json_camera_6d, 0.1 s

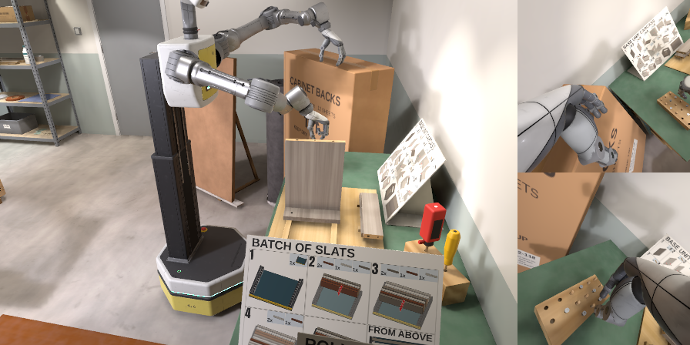R 272 -155 1690, 1 89 45, 100 -5 8, 6, tips 16 34 134, 17 66 135, 7 47 80, -11 43 72. L 350 -548 1806, -14 87 48, -92 -30 27, 68, tips 12 -9 134, 25 -93 136, 7 -93 135, -11 -93 132. Base. Camera 1509, -3 -89 -45
{"right": {"position": [0.272, -0.155, 1.690], "rotation": [-0.090, -0.446, 0.891, 0.996, -0.048, 0.076], "gripper": 0.006, "thumb": [0.016, 0.034, 0.134], "index": [0.017, 0.066, 0.135], "middle": [0.007, 0.047, 0.080], "ring": [-0.011, 0.043, 0.072]}, "left": {"position": [0.350, -0.548, 1.806], "rotation": [-0.378, 0.403, -0.834, -0.916, -0.296, 0.272], "gripper": 0.068, "thumb": [0.012, -0.009, 0.134], "index": [0.025, -0.093, 0.136], "middle": [0.007, -0.093, 0.135], "ring": [-0.011, -0.093, 0.132]}, "base": [0.000, 0.000, 0.000]}

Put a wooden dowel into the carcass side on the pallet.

{"right": {"position": [0.277, -0.139, 1.724], "rotation": [-0.098, -0.445, 0.890, 0.995, -0.068, 0.076], "gripper": 0.006, "thumb": [0.016, 0.033, 0.135], "index": [0.017, 0.066, 0.135], "middle": [0.007, 0.047, 0.080], "ring": [-0.011, 0.044, 0.072]}, "left": {"position": [0.350, -0.548, 1.806], "rotation": [-0.378, 0.404, -0.833, -0.916, -0.296, 0.272], "gripper": 0.068, "thumb": [0.012, -0.009, 0.134], "index": [0.025, -0.093, 0.136], "middle": [0.007, -0.093, 0.135], "ring": [-0.011, -0.093, 0.132]}, "base": [0.000, 0.000, 0.000]}
